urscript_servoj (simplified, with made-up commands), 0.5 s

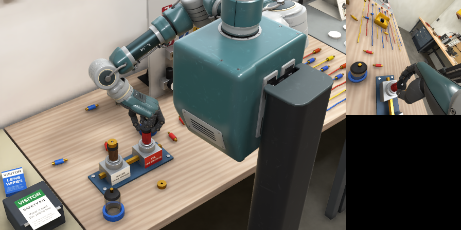R joints 75 20 -110 88 -87 99 27, 408 -76 132, -1 0 -100, -71 -71 1, 25, tips 15 26 124, 24 65 125, 6 66 125, -10 43 56, -22 42 51. Torso joints 859. Base. Camera -480 708 1136, 55 -55 -63, -71 -71 1
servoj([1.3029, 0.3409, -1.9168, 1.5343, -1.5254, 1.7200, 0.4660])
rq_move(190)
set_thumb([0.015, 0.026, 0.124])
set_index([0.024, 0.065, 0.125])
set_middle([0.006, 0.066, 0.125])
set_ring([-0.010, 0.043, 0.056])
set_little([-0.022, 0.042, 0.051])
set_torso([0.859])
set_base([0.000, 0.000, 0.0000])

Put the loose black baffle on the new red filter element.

servoj([1.2904, 0.3353, -1.9223, 1.5163, -1.5363, 1.7097, 0.4576])
rq_move(188)
set_thumb([0.015, 0.025, 0.124])
set_index([0.024, 0.067, 0.125])
set_middle([0.006, 0.067, 0.125])
set_little([-0.021, 0.042, 0.051])
set_base([0.000, 0.000, -0.0001])
